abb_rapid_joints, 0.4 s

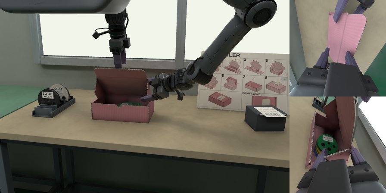R joints 61 47 -122 93 24 11 9, 466 -98 974, 41 83 -38, 69 -1 72, 71. L joints 96 8 -111 104 -71 -14 96, 442 4 1093, 26 1 -97, -97 -1 -26, 54. Torso joints 607. Base. Camera -644 -338 1285, 94 20 -28, 21 -98 0
T_ROB_R: MoveAbsJ [60.8,47.4,-122.1,93.4,23.7,11.0,9.2], vmax, fine, tool0;
T_ROB_R: g_MoveTo 70.7;
T_ROB_L: MoveAbsJ [95.9,8.1,-111.1,104.5,-71.0,-14.4,96.1], vmax, fine, tool0;
T_ROB_L: g_MoveTo 53.9;
Set_torso [606.9];
Set_base [0.0,0.0,0.0];

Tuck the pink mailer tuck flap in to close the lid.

T_ROB_R: MoveAbsJ [61.4,47.4,-122.4,93.6,22.9,10.5,8.7], vmax, fine, tool0;
T_ROB_R: g_MoveTo 60.8;
T_ROB_L: MoveAbsJ [90.5,7.3,-114.3,102.3,-67.4,-20.0,95.3], vmax, fine, tool0;
T_ROB_L: g_MoveTo 46.9;
Set_base [0.1,0.0,0.0];
